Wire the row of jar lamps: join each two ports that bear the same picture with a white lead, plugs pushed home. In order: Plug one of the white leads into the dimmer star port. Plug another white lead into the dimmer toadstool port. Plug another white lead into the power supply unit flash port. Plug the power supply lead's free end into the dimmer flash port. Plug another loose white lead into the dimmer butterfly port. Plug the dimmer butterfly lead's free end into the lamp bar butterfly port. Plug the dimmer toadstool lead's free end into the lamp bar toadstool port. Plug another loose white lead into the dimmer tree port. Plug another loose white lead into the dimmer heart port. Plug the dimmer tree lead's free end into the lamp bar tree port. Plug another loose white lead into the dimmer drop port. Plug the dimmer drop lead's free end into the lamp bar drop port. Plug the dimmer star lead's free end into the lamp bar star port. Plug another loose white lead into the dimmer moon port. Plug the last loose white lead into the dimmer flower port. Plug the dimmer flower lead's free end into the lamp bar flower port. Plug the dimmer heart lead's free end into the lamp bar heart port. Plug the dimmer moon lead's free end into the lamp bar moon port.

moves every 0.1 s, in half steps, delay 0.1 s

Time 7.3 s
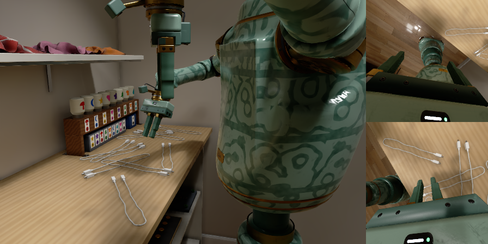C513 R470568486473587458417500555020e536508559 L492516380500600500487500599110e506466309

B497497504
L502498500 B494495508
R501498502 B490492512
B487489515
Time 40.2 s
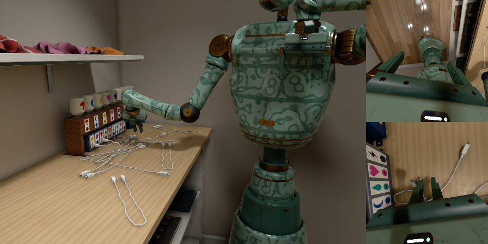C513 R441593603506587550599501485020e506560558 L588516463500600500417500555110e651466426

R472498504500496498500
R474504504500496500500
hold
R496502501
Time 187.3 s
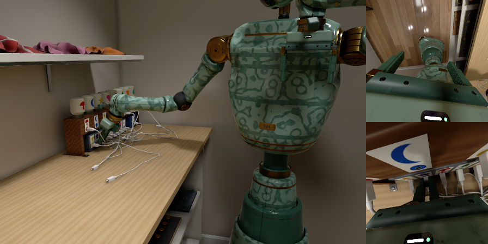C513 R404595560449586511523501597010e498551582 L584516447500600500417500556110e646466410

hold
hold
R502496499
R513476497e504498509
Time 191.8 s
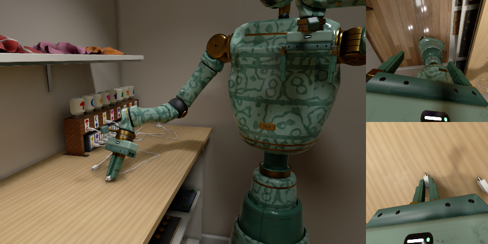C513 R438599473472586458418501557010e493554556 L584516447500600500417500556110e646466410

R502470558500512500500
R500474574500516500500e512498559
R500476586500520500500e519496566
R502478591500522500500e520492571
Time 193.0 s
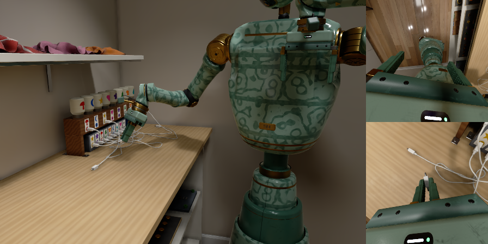C513 R439581529455586475453501588010e511547599 L584516447500600500417500556110e646466410

R498476611500530500500
R498478611500530500500
R495482612502530500500
R493484614500532500500
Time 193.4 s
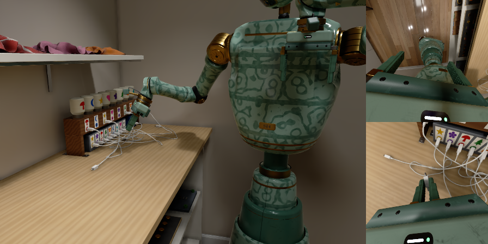C513 R439577550451586484470501595010e519545605 L584516447500600500417500556110e646466410

R488486616500532500500
R484490616502530500500
R477494610502528500500
R472498604500528500500
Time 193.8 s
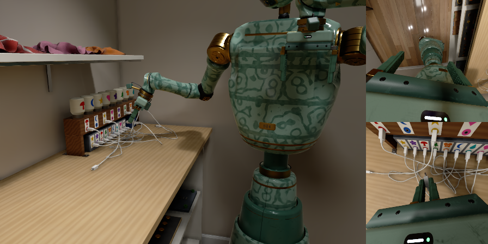C513 R436573574449586495492501600010e527542610 L584516447500600500417500556110e646466410

R470502600500526500500
R467504595502522500500
R466504588502520500500
R468506581502518500500
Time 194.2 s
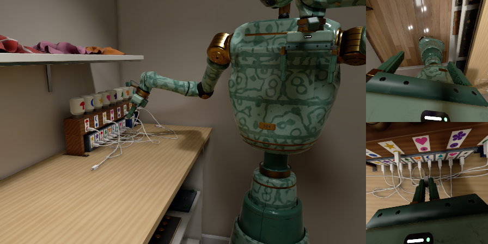C513 R429574596449586505511501599010e526540611 L584516447500600500417500556110e646466410

R470506571500516502500
R475506560500512502500e481500495
R482504541e485502494
R493502519502502500500
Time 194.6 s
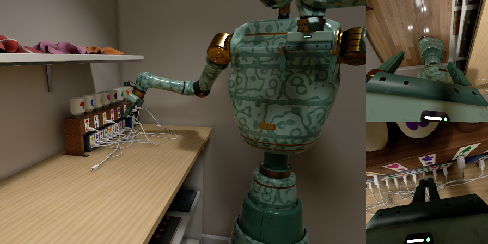C513 R423575611450586510522501598010e522539611 L584516447500600500417500556110e646466410

R499500504
hold
hold
R493500502
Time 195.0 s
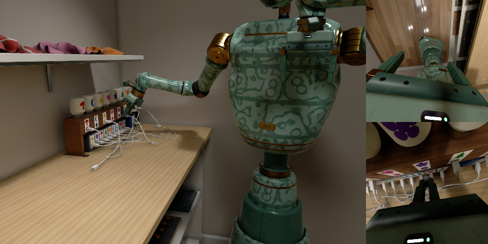C513 R422575614449585512523500597010e521539611 L584516447500600500417500556110e646466410

R485498503499500498500
R483498504
R483500502
R485500503
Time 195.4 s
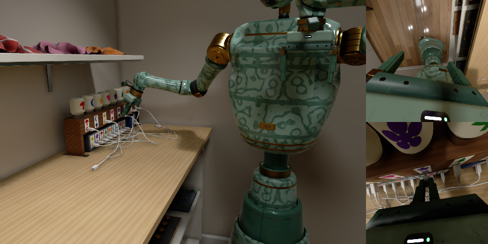C513 R419575614451586511523500597010e518538611 L584516447500600500417500556110e646466410

R483500504500500502500
R476500505
R469500507501500504500
R472502506502500507500
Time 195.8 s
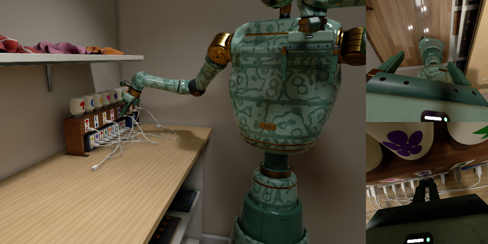C513 R418575615451587511523501597010e516537610 L585516447500600500417500556110e646466410

R481500504
R491500502501500504500
R500500500
R502500499
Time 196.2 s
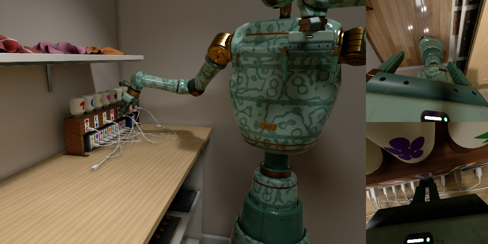C513 R417575615451587511523500597010e515537610 L584516447500600500417500556110e647466410

R502500499500500502500
hold
hold
R502500499500500500510
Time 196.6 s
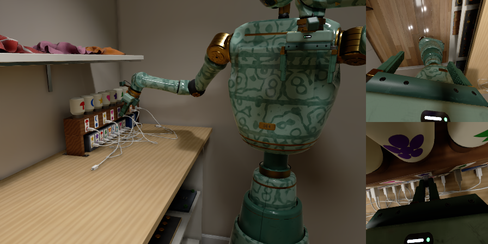C513 R417575615450586511523500597010e516537610 L584516447500600500417500556110e646466410

hold
hold
R500498500
R502496500
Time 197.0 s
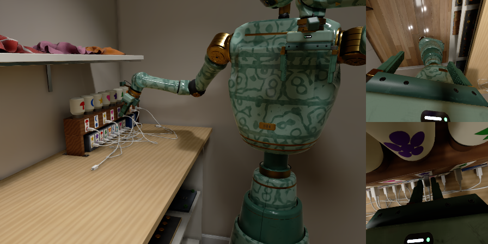C513 R417575615450586511523500597020e517538610 L584516447500600500417500556110e646466410

R513476499
R525458498
R540466514500498500500
R552484533500496500500
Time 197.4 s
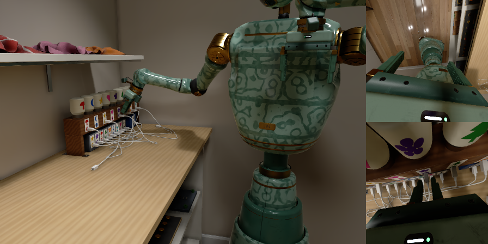C513 R421569614450586511523500597020e519537612 L584516447500600500417500556110e646466410

R563496546499500498500
R572502550499506498500
R579512554500512500500
R582524559500514500500
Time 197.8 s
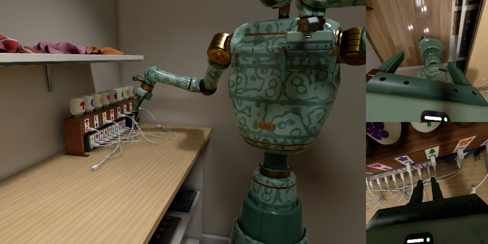C513 R435569625451586512525501597020e531536615 L584516447500600500417500556110e646466410

R579536563500518500500e567518486
R575546564500520498500e561522480
R570552567500520498500e550520479
R565556571500518500500e540516481
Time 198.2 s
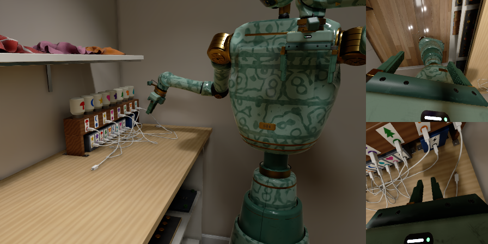C513 R452577638453586518537501593020e546540612 L584516447500600500417500556110e646466410

R552556574500516500500e522512485
R537556575500514498500
R514550571500508498500
R494538560500504500500
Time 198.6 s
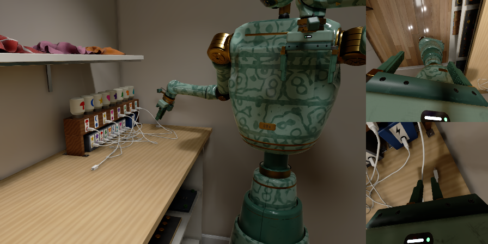C513 R462589654456587523548501588020e551542609 L584516447500600500417500556110e646466410

R491520535
hold
R498498500
R498498500
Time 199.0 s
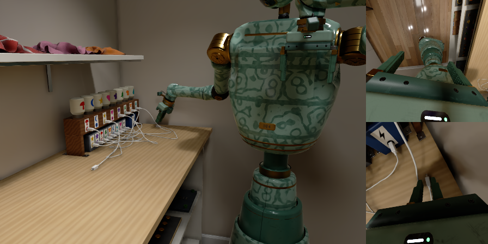C513 R461593661456587524548501588020e547542610 L584516447500600500417500556110e646466410

hold
hold
hold
R500514500500498500500
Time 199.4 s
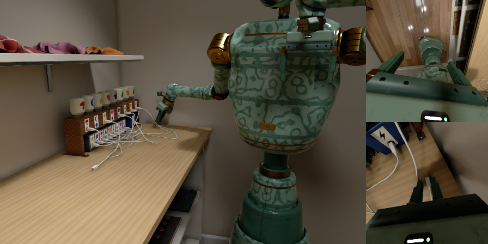C513 R460593661456587524548501588020e547542610 L584516447500600500417500556110e646466410

R500528500
R500530500500498500500
R500522500
R500516500
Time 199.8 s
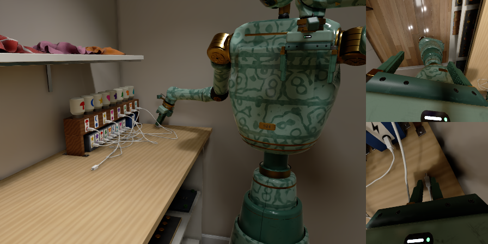C513 R460598661456587523547501588020e546543609 L584516447500600500417500556110e646466410

R500512500
hold
R500502500
R500500500
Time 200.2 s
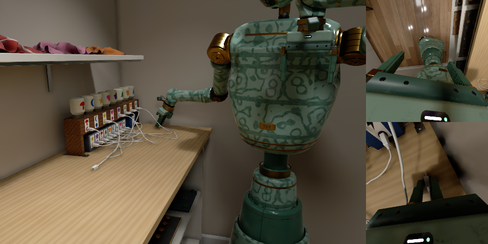C513 R460601661456587523547501588020e545544609 L584516447500600500417500556110e646466410

hold
R500498500500500500479
hold
hold
R500500500
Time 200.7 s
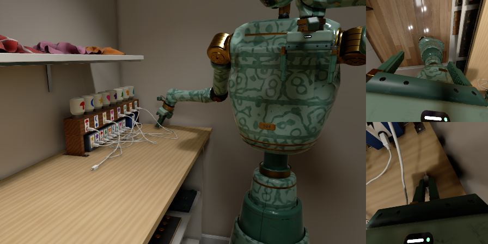C513 R460601661456587523547501588010e545544609 L584516447500600500417500556110e646466410

R500496500
R500480500
R503460497
R512440478500502500500e530492503
R517428455e544494498
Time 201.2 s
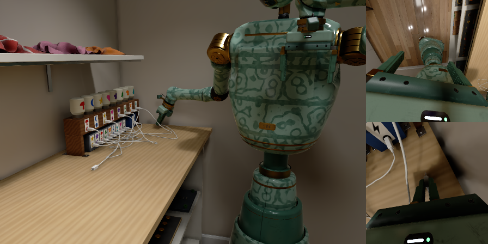C513 R460596661456587523547500588010e546543610 L584516447500600500417500556110e646466410

R504428433500498500500
R483436416500494500500
R466446409500492500500
R459452408498490500500
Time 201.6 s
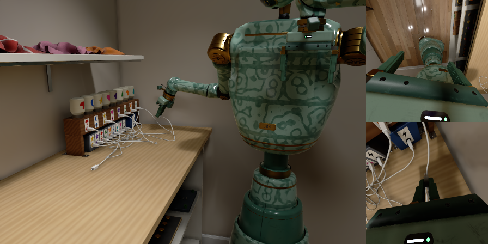C513 R461582647455586523546500589010e553541610 L584516447500600500417500556110e646466410

R455458405498486500500e472500506
R454462402500486500500
R450468401500486500500
R446474402500486500500
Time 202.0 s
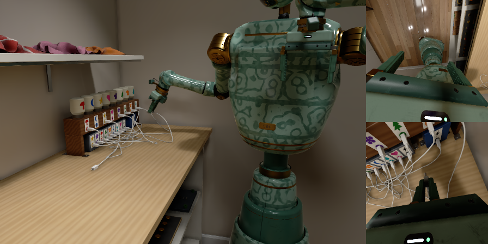C513 R452572627453586520539500592010e548541611 L584516447500600500417500556110e646466410

R440488409498486501500
R433500414498488501500
R421514425500488500500
R410524439500490500500
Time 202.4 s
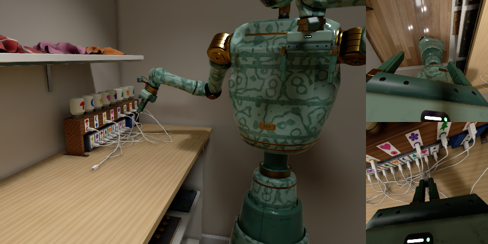C513 R439570607452586515530500596010e535541611 L584516447500600500417500556110e646466410

R406526454500492502500
R413520469500494502500
R446510485
R483504496500498502500
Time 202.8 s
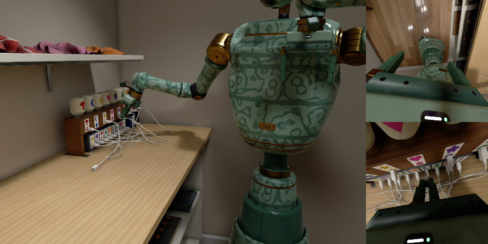C513 R420575596451586512524500597010e516541607 L584516447500600500417500556110e646466410

hold
hold
hold
hold
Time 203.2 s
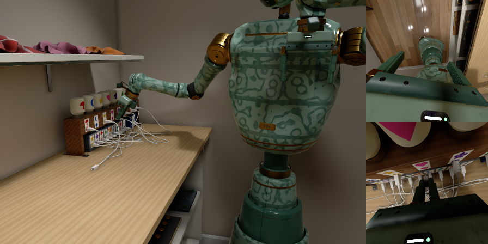C513 R418575596450586511523501597010e514541606 L584516447500600500417500556110e646466410

hold
R501500502
hold
hold
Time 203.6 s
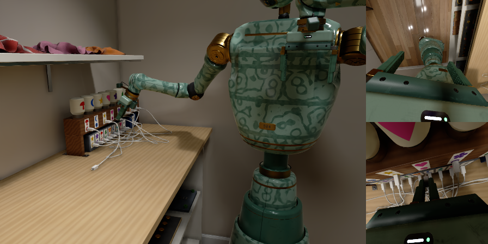C513 R418575596450586511523501597010e514541606 L584516447500600500417500556110e646466410

hold
R494498501
R485498501
R483498502
R485498503
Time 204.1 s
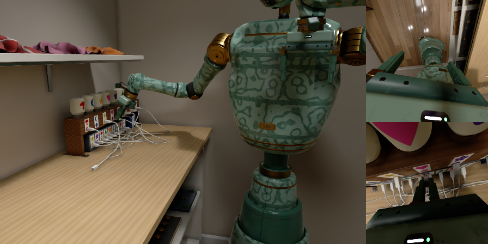C513 R415575596450586511523501597010e512541606 L584516447500600500417500556110e646466410

R485498503
R483500504
R478500505501500502500
R474502506
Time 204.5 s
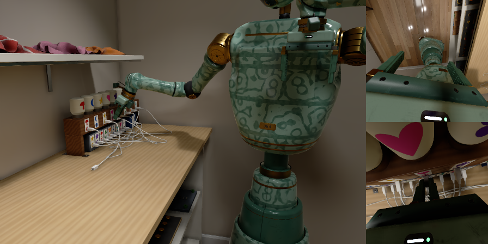C513 R413575597451586511523500597010e510540605 L584516447500600500417500556110e646466410

R478502505501500504500
R480502505
R491502502501500504500
R502500499
